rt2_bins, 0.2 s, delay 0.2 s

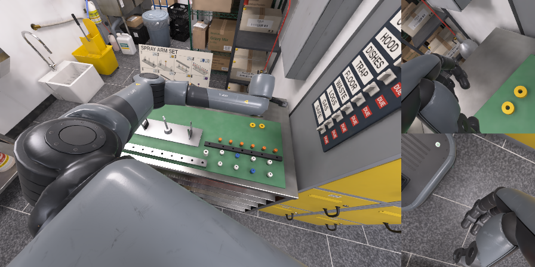R 13 -338 642, -78 0 -62, 62 1 -78, 32, tips 17 23 124, 26 71 125, 6 71 124, -15 71 121. L 642 51 1051, 0 1 -100, -100 -6 0, 27, tips 17 -16 109, 27 -75 109, 6 -44 75, -13 -40 67. Base. Head 31 57. Camera 110 35 1558, 46 27 -84, 51 -86 0

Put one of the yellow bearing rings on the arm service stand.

0 128 128 128 128 128 128 172 128 128 128 128 128 128 128 128 128 128 128 128 137 126 94 130 128 128 227 129 119 125 127 136 125 128 128 125 128 128 125 128 128 128 128 128
